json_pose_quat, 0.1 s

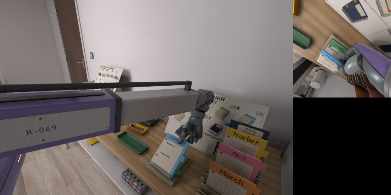R 688 30 106, -88 -24 -40, 39 8 -92, 0, tips 15 39 122, 24 54 121, 7 54 122, -8 28 64, -17 31 56. Base. Camera 321 -305 517, 46 80 -38, 87 -49 1
{"arm": {"position": [0.688, 0.030, 0.106], "rotation": [0.326, -0.516, -0.659, 0.440], "gripper": 0.000, "thumb": [0.015, 0.039, 0.122], "index": [0.024, 0.054, 0.121], "middle": [0.007, 0.054, 0.122], "ring": [-0.008, 0.028, 0.064], "little": [-0.017, 0.031, 0.056]}, "base": [0.000, 0.000, 0.000]}

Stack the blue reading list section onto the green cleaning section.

{"arm": {"position": [0.689, 0.031, 0.100], "rotation": [0.327, -0.515, -0.659, 0.440], "thumb": [0.017, 0.055, 0.116], "index": [0.022, 0.047, 0.118], "middle": [0.006, 0.048, 0.120], "ring": [-0.008, 0.028, 0.063], "little": [-0.016, 0.031, 0.057]}}
